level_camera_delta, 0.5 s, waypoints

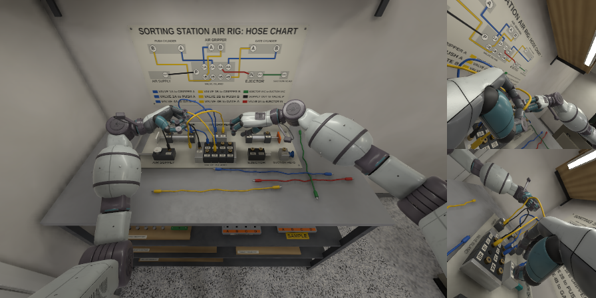R 71 518 628, -41 83 38, -90 -43 -4, 24, tips 22 35 153, 34 80 155, 9 80 155. L -139 423 556, 92 21 -32, -36 21 -91, 0, tips 24 -47 134, 28 -65 136, 9 -56 78. Base. Head 0 45. Camera 666, 0 71 71, 100 0 0

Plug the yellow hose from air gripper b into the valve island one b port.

R498492407521474474501t500499500i501501500m500500500 L499507484500500500501t504477485i505522484m500500500 B500500500
